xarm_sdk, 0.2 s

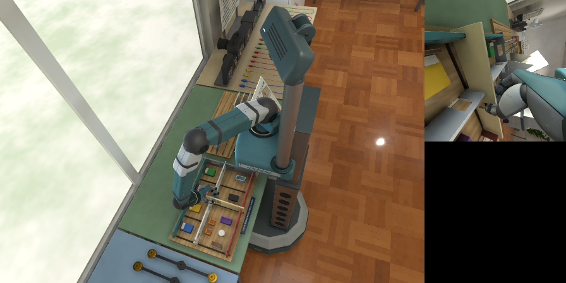R 228 287 869, -57 -3 -82, 8 -100 -2, 14, tips 15 32 124, 21 61 125, 4 62 125. Base. Camera -114 767 2203, 29 -50 -82, -93 -34 -12
arm.set_servo_cartesian([228.3, 287.5, 868.7, -178.8, 35.1, 5.4])
arm.set_gripper_position(124)
arm.move_thumb(15.0, 32.4, 124.3)
arm.move_index(21.2, 61.3, 124.9)
arm.move_middle(4.3, 61.6, 125.3)
base.move(0.0, 0.0, 0.0)

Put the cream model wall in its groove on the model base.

arm.set_servo_cartesian([238.8, 287.0, 884.7, -179.6, 36.5, 3.9])
arm.set_gripper_position(141)
arm.move_thumb(15.0, 31.4, 124.3)
arm.move_index(21.2, 62.3, 124.9)
arm.move_middle(3.9, 61.7, 125.5)
